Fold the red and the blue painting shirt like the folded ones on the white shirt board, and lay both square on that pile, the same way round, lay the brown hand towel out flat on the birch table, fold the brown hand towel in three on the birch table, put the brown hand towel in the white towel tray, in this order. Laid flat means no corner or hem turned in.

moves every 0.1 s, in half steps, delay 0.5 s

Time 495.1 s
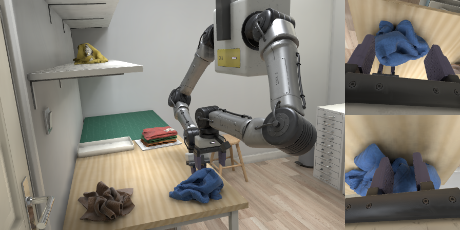C512 R523638540507597475596500527033e505564627 L529603491500600500404500473080e572553422

hold
hold
hold
R500500500500500500490
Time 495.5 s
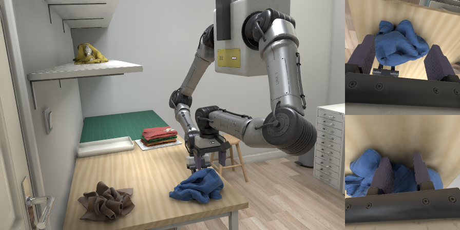C512 R523641539506597475596501527033e507565625 L529603491500600500404500473080e572553422

R500500500500500500490
R500500500500500500490
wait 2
R500500500500500500490
R500500500500500500490
R500500500500500500493
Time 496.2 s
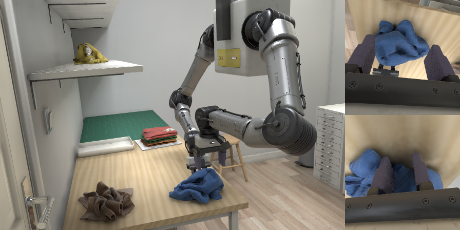C512 R523641539506597475596501527032e507565625 L529603491500600500404500473080e572553422

R500500500500500500494
hold
hold
hold
